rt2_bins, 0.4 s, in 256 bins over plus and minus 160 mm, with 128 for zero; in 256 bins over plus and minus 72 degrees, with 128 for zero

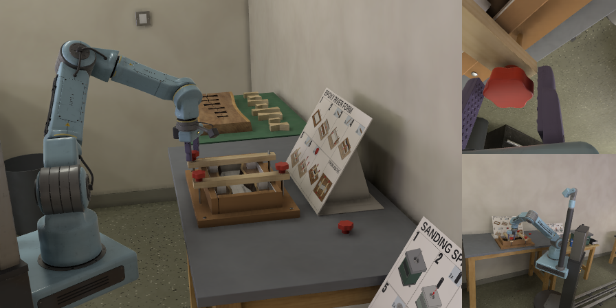R 532 105 114, 0 0 -100, -87 -49 0, 52. Base. Camera -559 -1313 693, 63 71 -31, 74 -67 -5

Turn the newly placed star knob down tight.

0 140 119 128 128 128 205 72 128 128 128
